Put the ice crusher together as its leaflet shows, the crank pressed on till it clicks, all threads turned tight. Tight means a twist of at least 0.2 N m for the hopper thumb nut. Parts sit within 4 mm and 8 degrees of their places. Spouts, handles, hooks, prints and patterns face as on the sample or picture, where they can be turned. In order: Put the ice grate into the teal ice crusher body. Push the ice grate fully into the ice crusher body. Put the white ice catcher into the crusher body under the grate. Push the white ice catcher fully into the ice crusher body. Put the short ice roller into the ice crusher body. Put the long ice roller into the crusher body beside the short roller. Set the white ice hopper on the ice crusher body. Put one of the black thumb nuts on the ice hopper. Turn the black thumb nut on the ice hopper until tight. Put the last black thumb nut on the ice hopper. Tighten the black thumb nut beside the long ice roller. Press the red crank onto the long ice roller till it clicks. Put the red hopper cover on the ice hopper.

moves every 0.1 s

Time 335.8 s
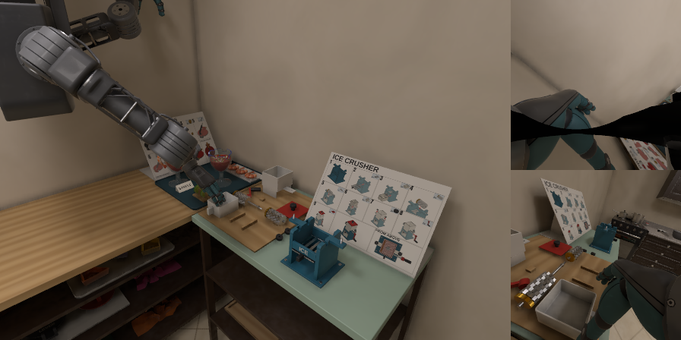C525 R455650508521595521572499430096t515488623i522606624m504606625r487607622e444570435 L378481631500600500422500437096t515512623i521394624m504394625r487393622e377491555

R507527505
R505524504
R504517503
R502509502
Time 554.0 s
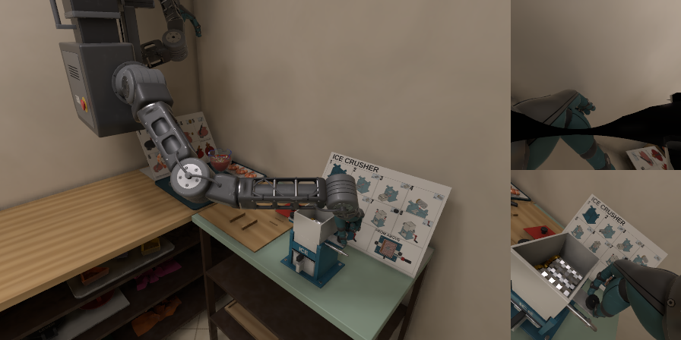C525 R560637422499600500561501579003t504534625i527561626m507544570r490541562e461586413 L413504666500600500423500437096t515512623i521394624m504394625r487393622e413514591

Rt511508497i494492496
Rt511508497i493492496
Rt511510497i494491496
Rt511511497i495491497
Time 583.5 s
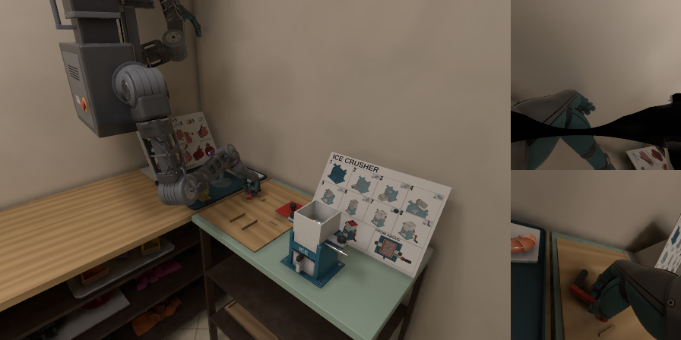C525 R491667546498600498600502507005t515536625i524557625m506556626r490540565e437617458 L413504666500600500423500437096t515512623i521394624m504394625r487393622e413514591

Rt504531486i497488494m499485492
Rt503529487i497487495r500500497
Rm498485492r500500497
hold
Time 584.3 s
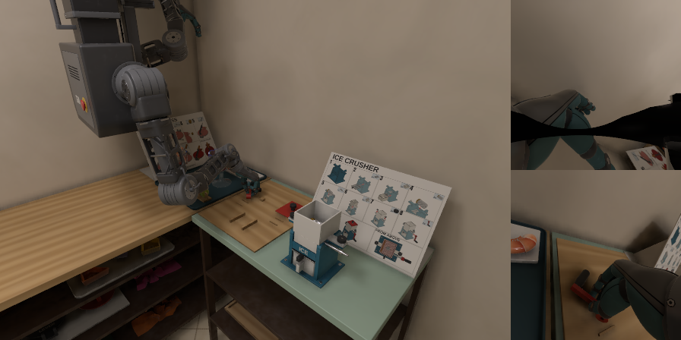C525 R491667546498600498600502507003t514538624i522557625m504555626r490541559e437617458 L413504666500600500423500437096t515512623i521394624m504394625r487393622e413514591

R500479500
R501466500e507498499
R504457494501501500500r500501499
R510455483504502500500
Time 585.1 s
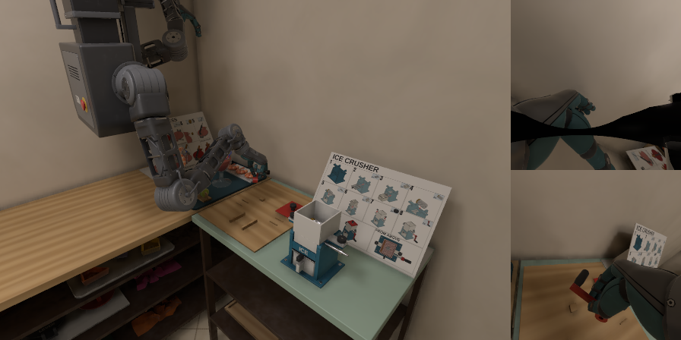C525 R501637529500599513600500497003t516538624i523556625m508555625r490542556e438614445 L413504666500600500423500437096t515512623i521394624m504394625r487393622e413514591

R521470459510507499500e496491466
R522470459511507499500e494491469
R522470460511507499500
R522470459510507498500
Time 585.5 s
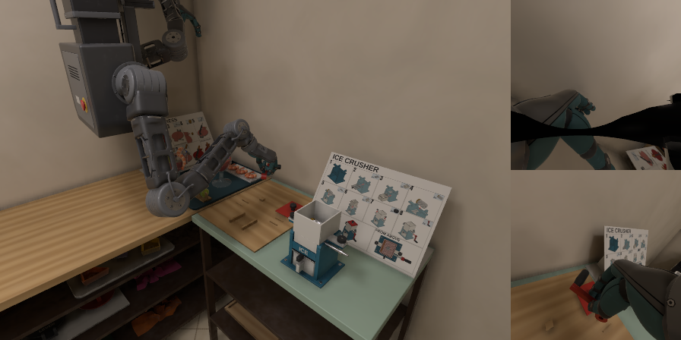C525 R509626515503597526599500489003t516538624i523556625m508555625r490542556e436610432 L413504666500600500423500437096t515512623i521394624m504394625r487393622e413514591

R522470459510507498500
R521470459510507498500
R522472458510507498500
R523476457511507498500e487494487
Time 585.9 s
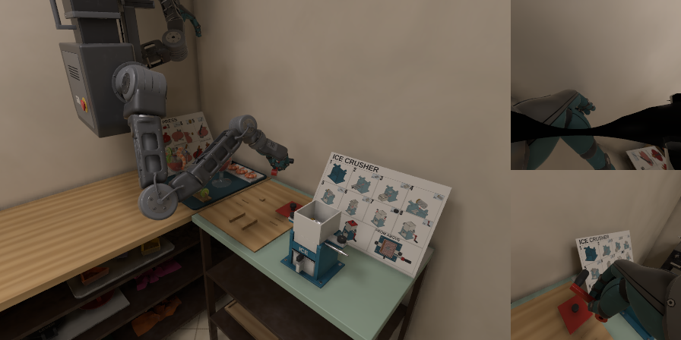C525 R520613495509591541597500477003t516538624i523556625m508555625r490542556e431608425 L413504666500600500423500437096t515512623i521394624m504394625r487393622e413514591

R524481454511508497500t502528487m497484491r500501499e485495489
R525486452511508496500e483497492
R525492452511508495500e482500496
R525496452511509494500m503487493e482500499
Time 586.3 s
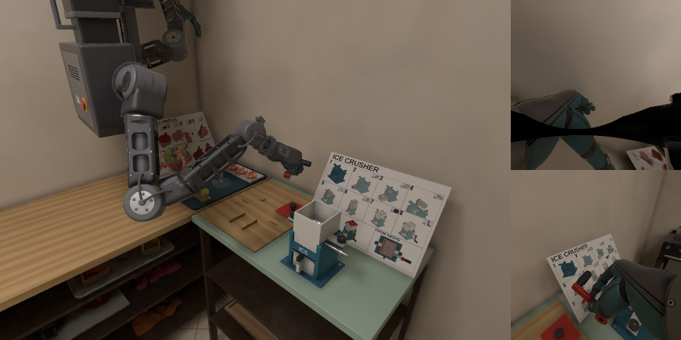C525 R529608478518583552595500468003t515537624i522557625m501553625r490543555e424606421 L413504666500600500423500437096t515512623i521394624m504394625r487393622e413514591

R525500451511509494500
R525501451512509494500
R526502451511508494500t500528488i499486494
R525502452511508494500
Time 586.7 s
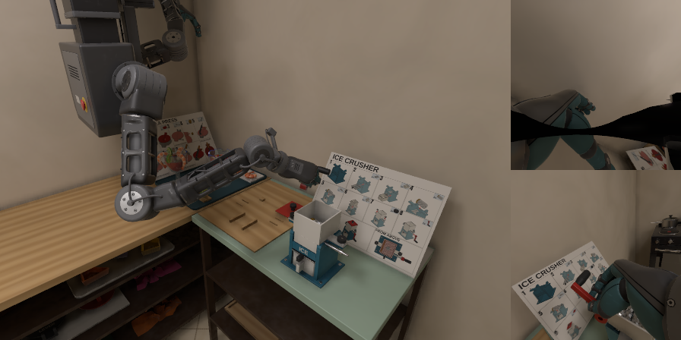C525 R541608456533570563589498455003t516537624i523557625m505554625r490543555e420607422 L413504666500600500423500437096t515512623i521394624m504394625r487393622e413514591

R526501451511509493500
R525501451511509493500i498488495m500486492
R525502452511509494500
R526503453511508494500e512498497
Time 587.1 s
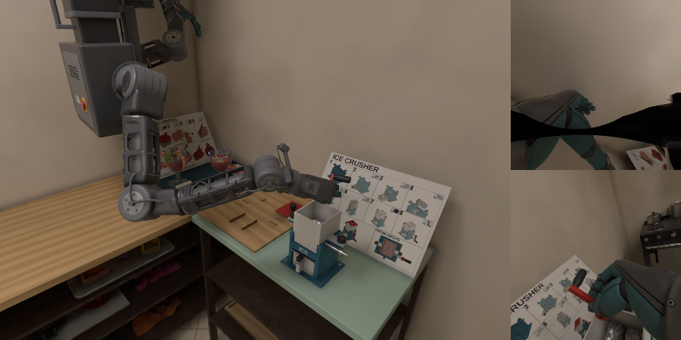C525 R553608436547556569583499444003t515537625i525555625m509556626r490543555e422607422 L413504666500600500423500437096t515512623i521394624m504394625r487393622e413514591

R525509454511508494500i497490495m496484491e513498497
R524515455510508494500
R521523460509508494500
R519529464507507494500
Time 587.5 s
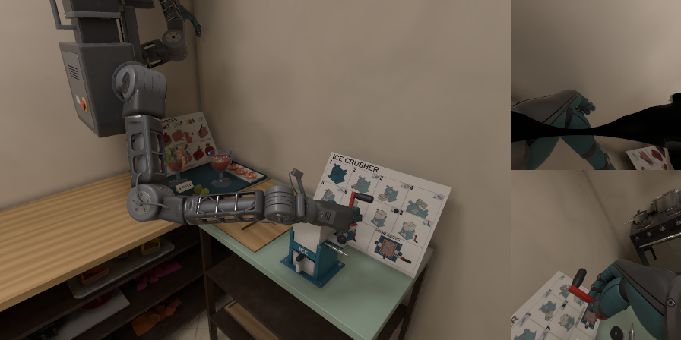C525 R563615418558541570577501436003t515537625i524555624m510555626r490543555e428606422 L413504666500600500423500437096t515512623i521394624m504394625r487393622e413514591

R517536468506506494500
R516539471506506495500
R512539477505505496500
R507536484503504497500
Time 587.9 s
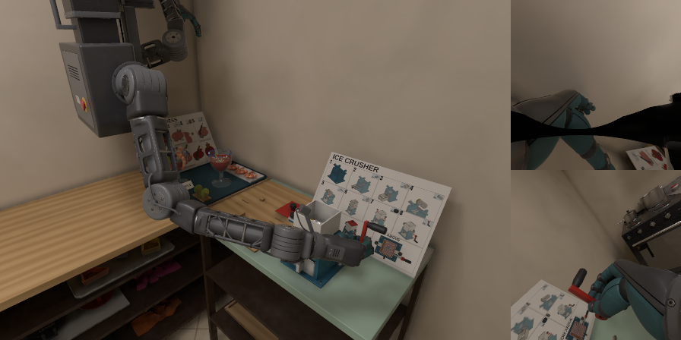C525 R569630407565531569572501431003t515537625i524555624m509555626r490543555e437607426 L413504666500600500423500437096t515512623i521394624m504394625r487393622e413514591

R501530493502503498500t502529487i497491496m495483490
R497521501
R496511504
R497504503
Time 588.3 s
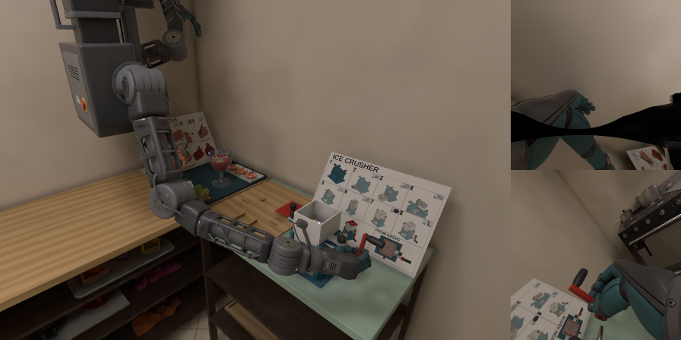C525 R568638407567530568571501429003t516537625i523555624m510555625r490543555e440609431 L413504666500600500423500437096t515512623i521394624m504394625r487393622e413514591

R499501501
hold
hold
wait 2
R499500501499499500500
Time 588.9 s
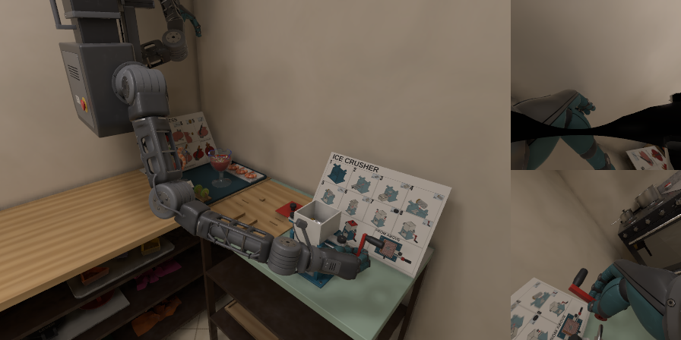C525 R568638408567530568571501429003t516537625i523555624m510555625r490543555e439609431 L413504666500600500423500437096t515512623i521394624m504394625r487393622e413514591

R498500501498498501500i499491497m495482490
R497501502498498502500
R496501502499498503500
R496501503m498484491
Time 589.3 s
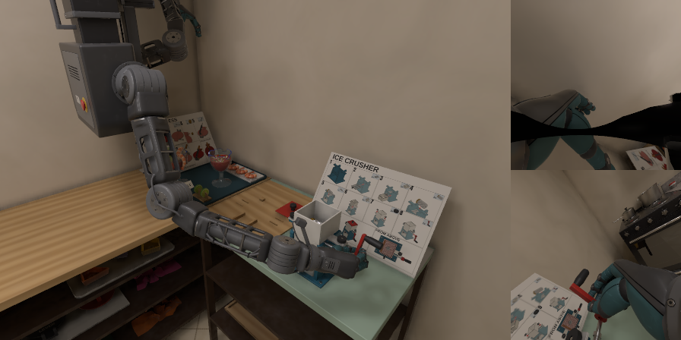C525 R566639408564533569573502432003t516537625i524556625m507555625r490543555e438609430 L413504666500600500423500437096t515512623i521394624m504394625r487393622e413514591

R496500503
R496500504
R496500505m503487493
R496500505
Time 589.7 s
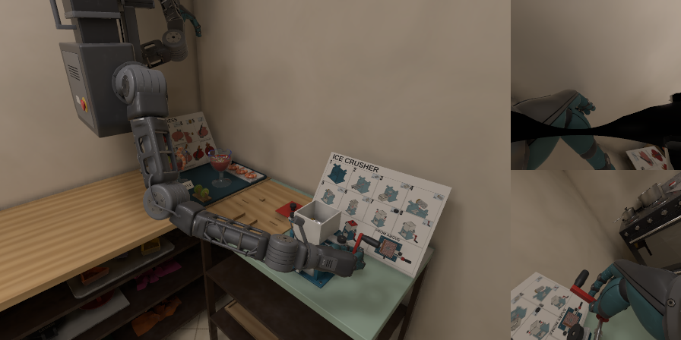C525 R565638410564534569573502431003t514538624i524556625m504556626r490543555e436609430 L413504666500600500423500437096t515512623i521394624m504394625r487393622e413514591

R501501500
Rt504527488m500482490
hold
hold
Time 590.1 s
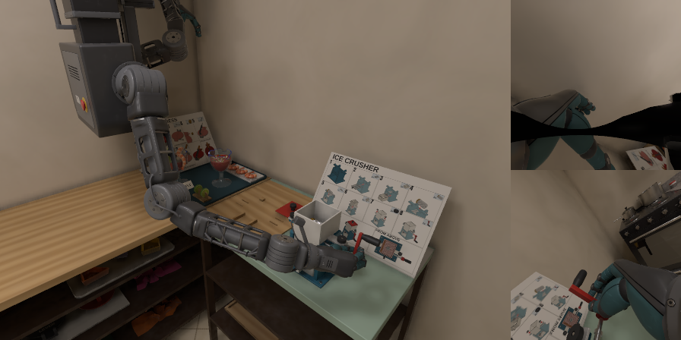C525 R565639409564533569573502432003t515538624i525557625m507556626r490543555e436609430 L413504666500600500423500437096t515512623i521394624m504394625r487393622e413514591

hold
hold
hold
R501500499499499500500
hold
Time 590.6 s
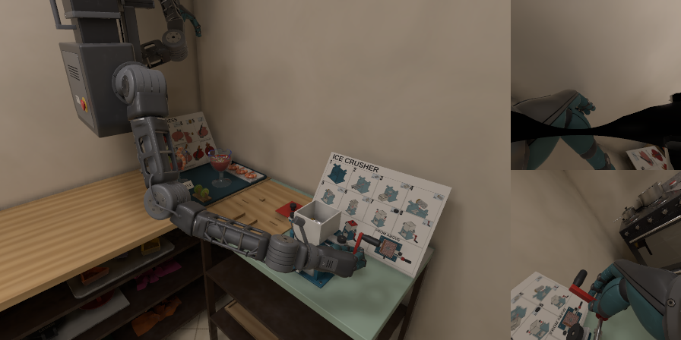C525 R565639409564534569573502432003t515538624i525557625m507556626r490543555e437609430 L413504666500600500423500437096t515512623i521394624m504394625r487393622e413514591

R500500501i497489496m498481490
hold
R498500501
R498499500i497488495m500483490
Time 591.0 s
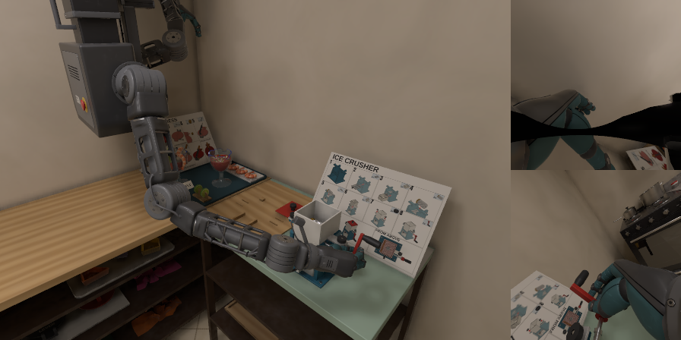C525 R565639410563534569573501432003t515538624i524557625m505555626r490543555e436609430 L413504666500600500423500437096t515512623i521394624m504394625r487393622e413514591

R498500499
R498501499
R499502500
R499502501m503484491
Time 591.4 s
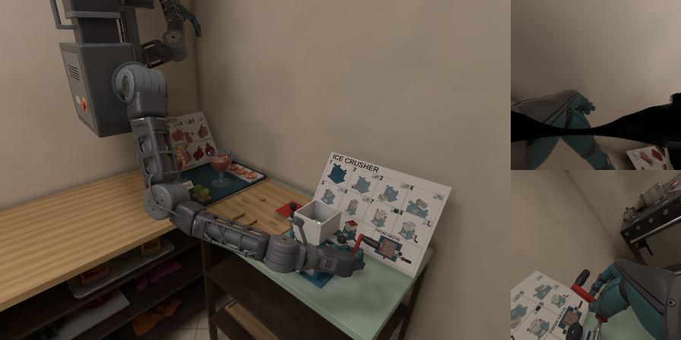C525 R565639409564534569573501432003t515538625i524557625m502555625r490543555e436609430 L413504666500600500423500437096t515512623i521394624m504394625r487393622e413514591

R500501502
R500500502
Rt502528488i497487495m504487493
R500498500
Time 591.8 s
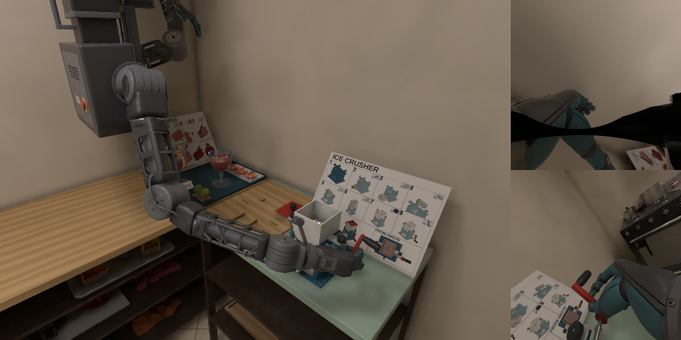C525 R565639410563534569573501432003t515538625i523557625m501554625r490543555e436609430 L413504666500600500423500437096t515512623i521394624m504394625r487393622e413514591

R499498500
R498498499t502528487i498486494m504486492
R498500499
R498501500
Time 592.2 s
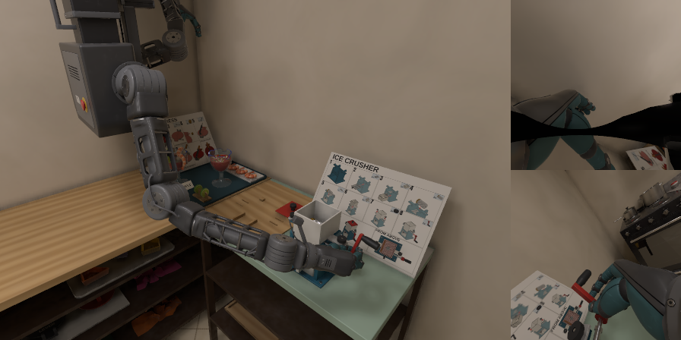C525 R564638410563534569573501432003t514537625i523557625m503554625r490543555e435609430 L413504666500600500423500437096t515512623i521394624m504394625r487393622e413514591

R498501501t501528488
R498500503
R497500504
R496500504
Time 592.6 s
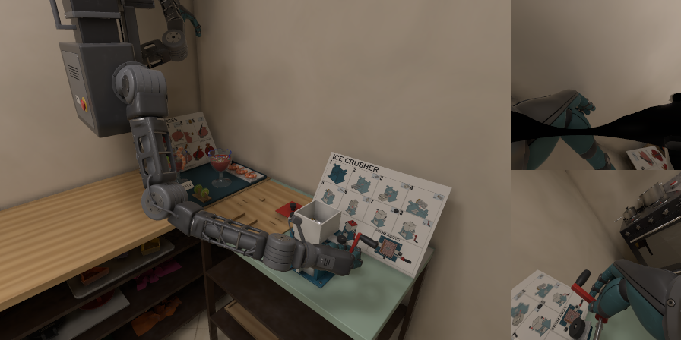C525 R563639411564534569573501432003t514537625i523557625m503554625r490543555e434610430 L413504666500600500423500437096t515512623i521394624m504394625r487393622e413514591

R496500503
R497500503
R497501503
R497501502t501528488m502483491
